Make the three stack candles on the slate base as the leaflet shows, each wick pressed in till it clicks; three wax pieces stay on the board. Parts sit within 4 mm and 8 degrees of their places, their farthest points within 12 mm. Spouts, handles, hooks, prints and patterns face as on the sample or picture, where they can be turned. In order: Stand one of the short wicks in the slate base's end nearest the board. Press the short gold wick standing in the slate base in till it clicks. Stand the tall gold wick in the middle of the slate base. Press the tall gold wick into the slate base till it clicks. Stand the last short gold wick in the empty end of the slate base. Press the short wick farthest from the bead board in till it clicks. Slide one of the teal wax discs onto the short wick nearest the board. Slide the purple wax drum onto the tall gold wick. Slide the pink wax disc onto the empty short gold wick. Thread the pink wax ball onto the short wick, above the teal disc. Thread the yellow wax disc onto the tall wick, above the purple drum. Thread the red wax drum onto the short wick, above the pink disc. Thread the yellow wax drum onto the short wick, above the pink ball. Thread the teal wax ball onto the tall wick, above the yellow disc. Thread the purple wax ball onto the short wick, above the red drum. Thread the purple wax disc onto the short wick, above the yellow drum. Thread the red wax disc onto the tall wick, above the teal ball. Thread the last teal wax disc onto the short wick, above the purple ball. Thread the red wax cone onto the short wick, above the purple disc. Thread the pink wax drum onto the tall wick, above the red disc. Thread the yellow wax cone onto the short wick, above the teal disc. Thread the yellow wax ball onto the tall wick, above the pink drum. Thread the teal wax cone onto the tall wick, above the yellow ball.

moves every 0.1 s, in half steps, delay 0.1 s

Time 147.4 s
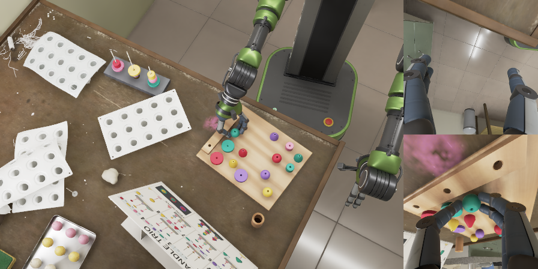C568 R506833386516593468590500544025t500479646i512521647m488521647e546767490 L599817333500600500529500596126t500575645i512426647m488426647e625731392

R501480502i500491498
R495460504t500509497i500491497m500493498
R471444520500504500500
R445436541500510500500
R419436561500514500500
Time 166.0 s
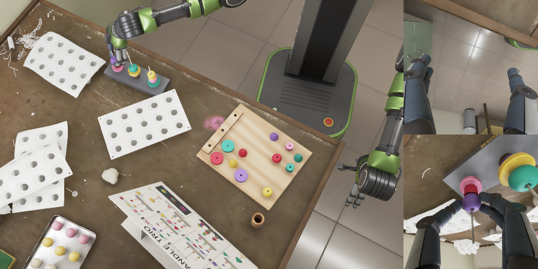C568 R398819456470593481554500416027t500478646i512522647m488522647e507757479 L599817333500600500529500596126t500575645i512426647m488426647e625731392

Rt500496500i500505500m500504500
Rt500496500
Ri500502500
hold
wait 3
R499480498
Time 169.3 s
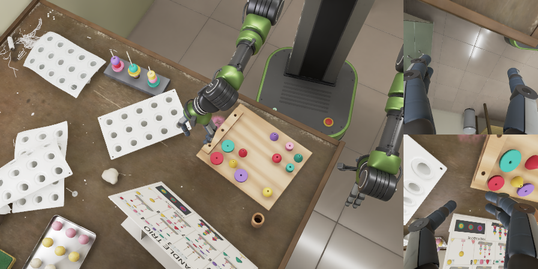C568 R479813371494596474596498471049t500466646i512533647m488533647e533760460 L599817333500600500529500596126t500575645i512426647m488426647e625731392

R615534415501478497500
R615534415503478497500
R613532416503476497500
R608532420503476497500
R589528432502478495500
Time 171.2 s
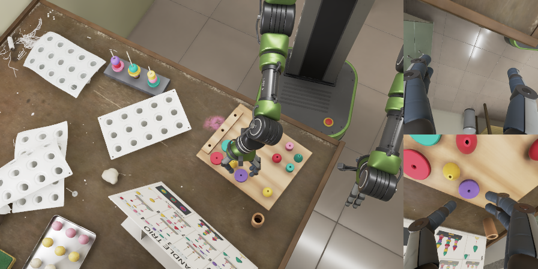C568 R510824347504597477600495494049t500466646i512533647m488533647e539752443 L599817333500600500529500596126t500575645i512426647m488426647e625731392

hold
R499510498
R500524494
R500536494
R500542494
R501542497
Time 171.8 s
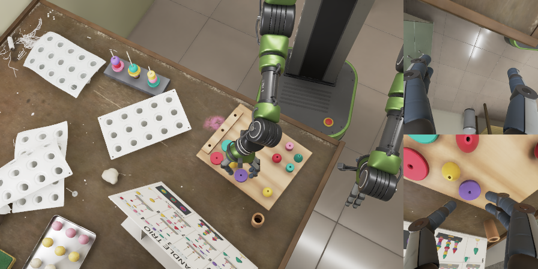C568 R510828346504597477600495494049t500466646i512533647m488533647e539751440 L599817333500600500529500596126t500575645i512426647m488426647e625731392

R502536499
R501526502
hold
hold
Rt500504500i500495500m500495500
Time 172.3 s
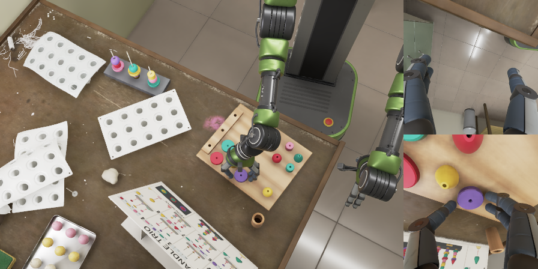C568 R510834346504597477600495494049t500466646i512533647m488533647e538749438 L599817333500600500529500596126t500575645i512426647m488426647e625731392

Rt500505500
Rt500505500i500494500m500494500
Rt500506500i500495500m500495500
Rt500503499i500497499m500498499
Rt500503499m500499499
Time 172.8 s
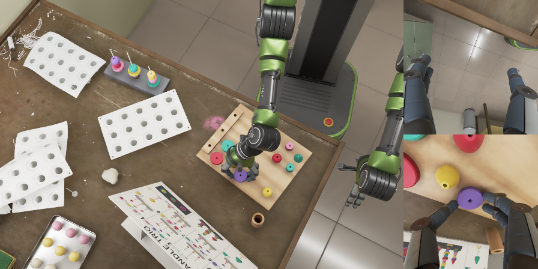C568 R510834346504597477600495494039t500471646i512528647m488526647e538749438 L599817333500600500529500596126t500575645i512426647m488426647e625731392

R501496504t500505499i500495499m500498499
R501478504
R497458508
R476444531500498500500
R450442563
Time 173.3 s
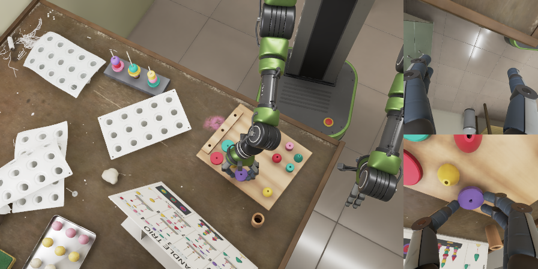C568 R510831346504597477600495494038t500472645i512529647m488524646e539750439 L599817333500600500529500596126t500575645i512426647m488426647e625731392

R429446591500496500500
R416450607
R410454614500496500500
R408456614
R408458614501496502500
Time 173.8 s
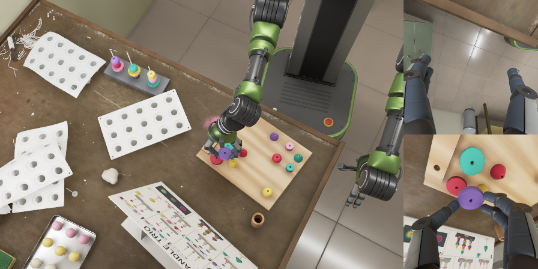C568 R493820366505597477600494496037t500472645i512529647m488524646e536760460 L599817333500600500529500596126t500575645i512426647m488426647e625731392

R408458614501496502500
R409458616
R409458616500496500500
R407458617
R406458615500496500500
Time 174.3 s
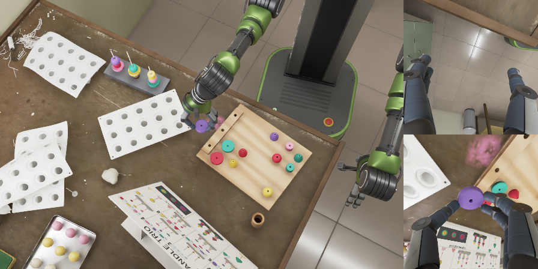C568 R474812388505597477600494499037t500472645i512529647m488524646e535764474 L599817333500600500529500596126t500575645i512426647m488426647e625731392

R408458614501496502500
R409458616501496502500
R409458616
R409458616501496502500
R408458614
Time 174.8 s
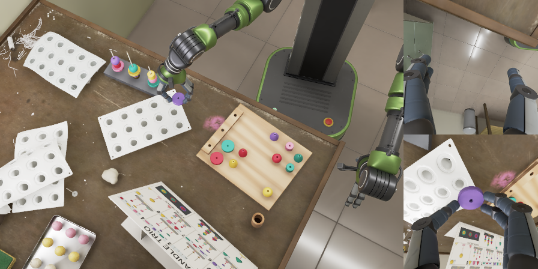C568 R455804411506597477600495501037t500472645i512529647m488524646e533765480 L599817333500600500529500596126t500575645i512426647m488426647e625731392

R408458614500496500500
R408460614
R413466610501496502500
R428480594
R447494571
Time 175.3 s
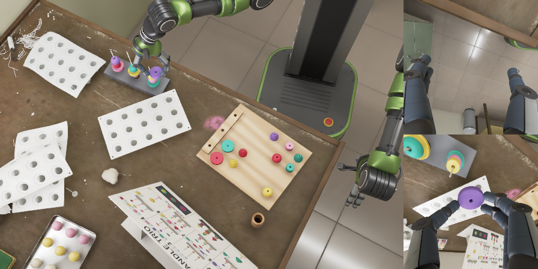C568 R438797430506597477600495504037t500472645i512529647m488524646e528764482 L599817333500600500529500596126t500575645i512426647m488426647e625731392

R468498543
R485500521
hold
hold
hold
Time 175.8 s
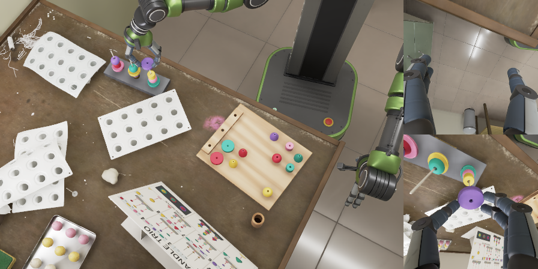C568 R433797437506597478600495504037t500472645i512529647m488524646e524763483 L599817333500600500529500596126t500575645i512426647m488426647e625731392

hold
hold
R504498500
R506496500
hold
Rt500502499
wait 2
R501506502499500498500
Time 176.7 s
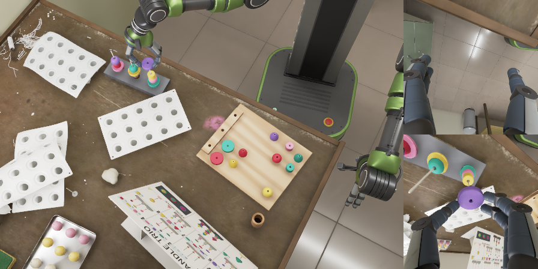C568 R433797437506597478600495504038t500471645i512529647m488524646e525763483 L599817333500600500529500596126t500575645i512426647m488426647e625731392

R499514503
R499522503
R500524500499500498500
R501528502
R503532501
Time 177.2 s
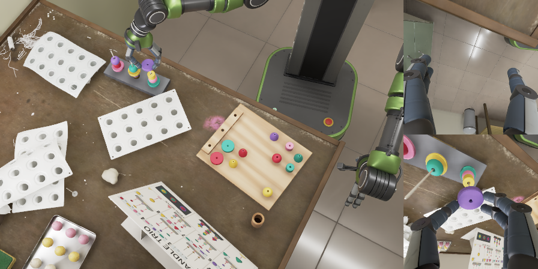C568 R433801437507597478600494504038t500471645i512529647m488524646e525763483 L599817333500600500529500596126t500575645i512426647m488426647e625731392

R503544501
R503556501
R503554501
R503544501t500502500i500495499
R503526501t500501500i500498500
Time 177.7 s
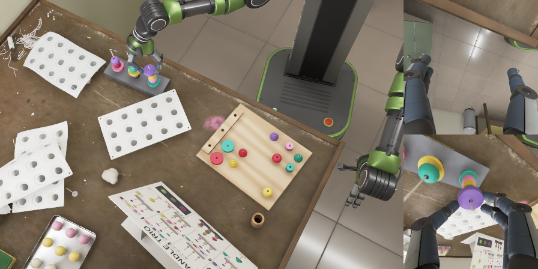C568 R433810437507597477600493504038t500471645i512529647m488524646e526764483 L599817333500600500529500596126t500575645i512426647m488426647e625731392

Rt500499500i500501500m500501500
Rt500498500i500502500m500503500
Rt500496500i500504500m500504500
Rt500496500i500504500m500504500
Rt500498500m500505500
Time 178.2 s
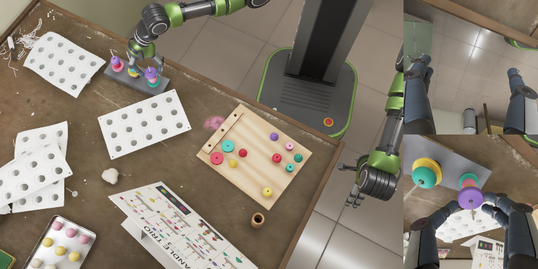C568 R433813437507597477600494504044t500468645i512531647m488527646e526764484 L599817333500600500529500596126t500575645i512426647m488426647e625731392

Rt500499500m500505500
Rt500499500i500500499
hold
hold
Rm500501501
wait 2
R503478501
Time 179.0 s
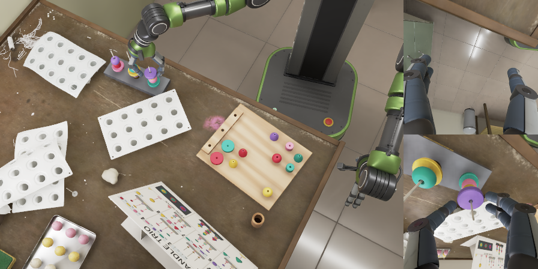C568 R433813437507597477600494504050t500466645i512533646m488533647e526764484 L599817333500600500529500596126t500575645i512426647m488426647e625731392

R507460495
R525450471500502500500
R549456439500506500500
R570476412500508500500
R583498396500508500500t500501500m500499500
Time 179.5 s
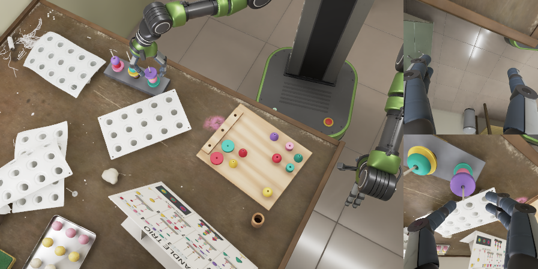C568 R438806429507597477600494502050t500466645i512533646m488533647e528764482 L599817333500600500529500596126t500575645i512426647m488426647e625731392

R587514390500508500500t500500501
R591522388500508500500
R590524386500510500500
R590526386500510500500
R590526386500508500500t500500499
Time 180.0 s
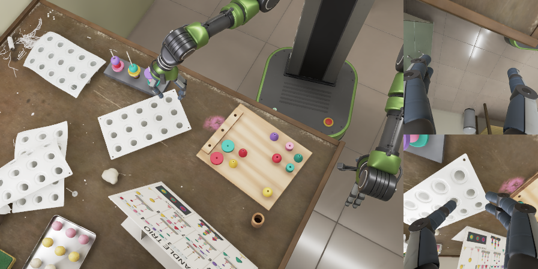C568 R456810407505597478600494496049t500466646i512533646m488533647e533765479 L599817333500600500529500596126t500575645i512426647m488426647e625731392

R588526387498508501500t500501499i500499500
R590526386498508501500
R590526386500508500500
R590524386500508500500
R588526387500508500500
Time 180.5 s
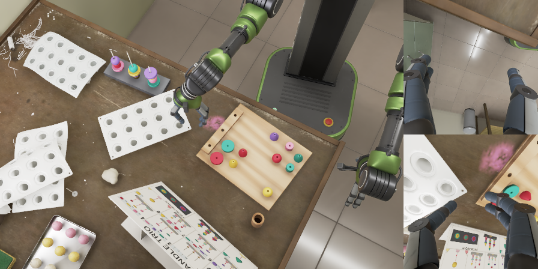C568 R473816385503597478599494490048t500467645i512532646m488533647e533763470 L599817333500600500529500596126t500575645i512426647m488426647e625731392

R587528390498508501500
R583530396498508501500
R569532414500508500500
R551532439500506500500
R532522466
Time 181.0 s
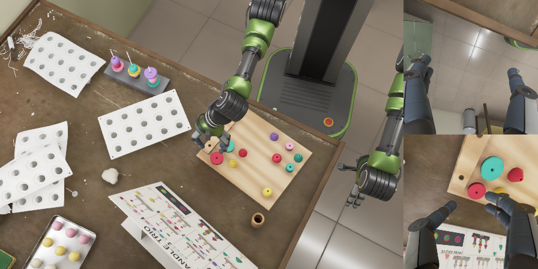C568 R488822365502597478599495484048t500467645i512532646m488533647e534759456 L599817333500600500529500596126t500575645i512426647m488426647e625731392

R516512485
hold
hold
hold
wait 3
R498498501
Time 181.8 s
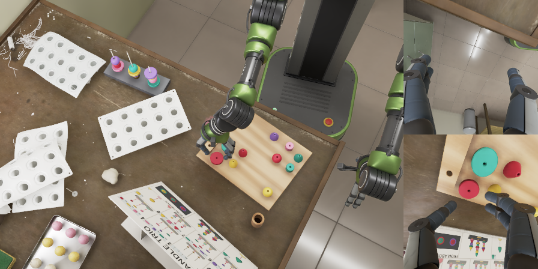C568 R490824363502597477599495484048t500467645i512532646m488533647e534758455 L599817333500600500529500596126t500575645i512426647m488426647e625731392

hold
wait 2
R500510500
R500524496
R500538494
R500544496
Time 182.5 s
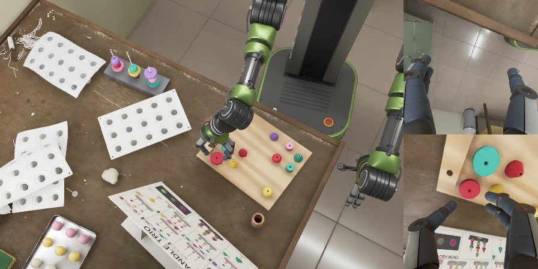C568 R490826362502597477599495484048t500467645i512532646m488533647e534757453 L599817333500600500529500596126t500575645i512426647m488426647e625731392

R501544497498500501500
R502538499
R501526502
hold
hold
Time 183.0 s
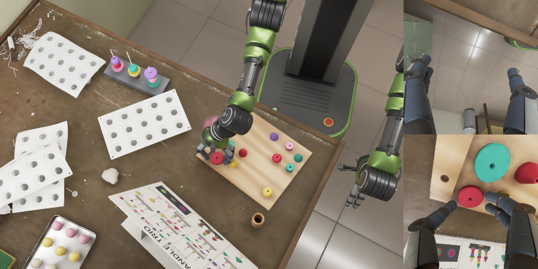C568 R490834362501597477599495484048t500467645i512532646m488533647e533756451 L599817333500600500529500596126t500575645i512426647m488426647e625731392

Rt500504500i500496500m500495500
Rt500505500i500495500
Rm500495499
Rt500500501i500500501m500499500
Rt500502500i500498500m500498500
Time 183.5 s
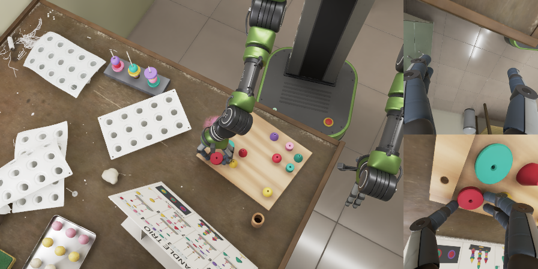C568 R490834362501597477599495484042t500470646i512530647m488528647e533756451 L599817333500600500529500596126t500575645i512426647m488426647e625731392

hold
R501496502t500504499i500496499m500497499
R501480502i500496499
R498458505
R483432522m500499500
R466416544
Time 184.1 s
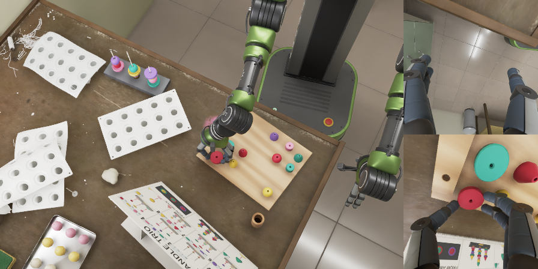C568 R489829362501597477599495484039t500471645i512530647m488525646e534757453 L599817333500600500529500596126t500575645i512426647m488426647e625731392

R444418570500498500500
R426428590500496500500
R415438601
R411444607500496500500
R409446607501496502500
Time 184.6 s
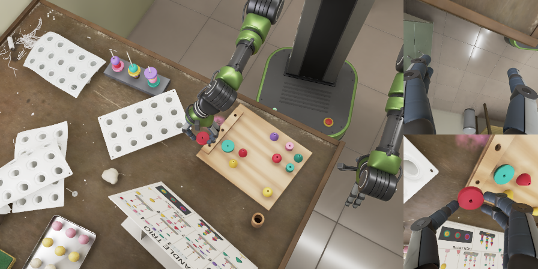C568 R477816376502597476599495486039t500471645i512530647m488525646e533761463 L599817333500600500529500596126t500575645i512426647m488426647e625731392

R408448610
R408448610501496502500
R410448609
R410450609500496500500
R410448609
